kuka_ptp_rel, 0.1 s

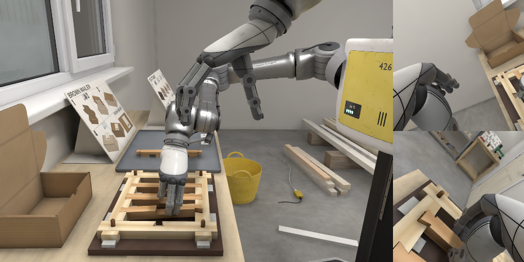R joints 74 40 -82 100 70 -37 -1, 663 21 50, 18 1 -98, 20 98 5, 19, tips 16 33 134, 25 68 134, 8 68 134, -11 46 60. L joints 93 72 -66 106 -101 80 -123, 602 203 331, 0 0 -100, -100 0 0, 104, tips 9 10 133, 25 -112 135, 6 -113 135, -11 -113 131. Torso joints 613. Base. Camera 743 645 448, -21 -93 -31, -98 22 1

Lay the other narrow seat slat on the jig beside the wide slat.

R: PTP_REL {A1 0.01, A2 0.07, A3 0.01, A4 -0.06, A5 0.18, A6 0.03, A7 -0.21}
R: GRIP(3.6)
